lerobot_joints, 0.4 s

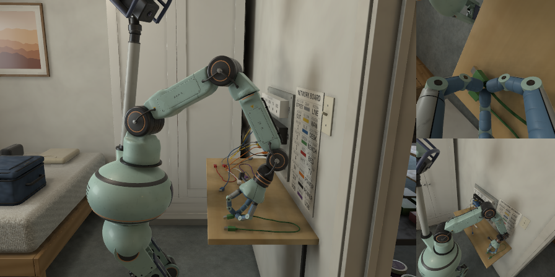R joints 40 48 98 -9 60 -16, 246 -295 829, -52 17 -84, 79 -27 -55, 6, tips 0 -13 131, 9 5 131, -8 4 131. Torso joints 285. Base. Camera -144 -1226 1344, 29 93 -23, 96 -30 1
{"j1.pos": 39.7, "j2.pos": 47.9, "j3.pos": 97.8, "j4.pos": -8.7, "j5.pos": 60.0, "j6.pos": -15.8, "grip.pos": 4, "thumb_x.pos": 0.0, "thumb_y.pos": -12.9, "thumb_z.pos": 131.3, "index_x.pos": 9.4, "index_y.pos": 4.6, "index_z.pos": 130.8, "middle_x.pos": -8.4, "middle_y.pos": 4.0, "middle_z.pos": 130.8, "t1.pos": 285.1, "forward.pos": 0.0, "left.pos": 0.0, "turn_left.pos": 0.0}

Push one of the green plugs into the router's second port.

{"j1.pos": 39.8, "j2.pos": 45.4, "j3.pos": 98.5, "j4.pos": -8.6, "j5.pos": 61.9, "j6.pos": -16.2, "grip.pos": 0, "thumb_x.pos": 0.0, "thumb_y.pos": -7.6, "thumb_z.pos": 128.7, "index_x.pos": 1.8, "index_y.pos": 0.6, "index_z.pos": 126.6, "middle_x.pos": -1.3, "middle_y.pos": 0.8, "middle_z.pos": 126.8, "t1.pos": 285.2, "forward.pos": 0.1, "left.pos": 0.0, "turn_left.pos": 0.0}
